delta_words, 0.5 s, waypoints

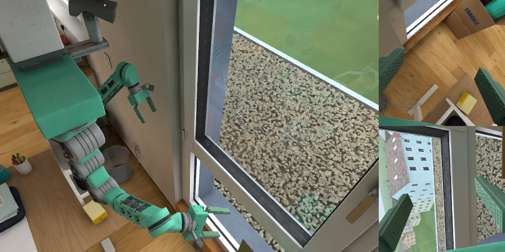R 120 931 414, 87 45 19, -32 82 -47, 91. L -202 952 991, 38 87 -32, -34 -18 -92, 104. Base. Camera 2206, 0 72 69, 100 -1 0

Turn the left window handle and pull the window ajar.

R right 70 up 66 near 45 tipnear 17 ccw 6 tipright 13 close 7 L right 0 tipaway 0 B500500500
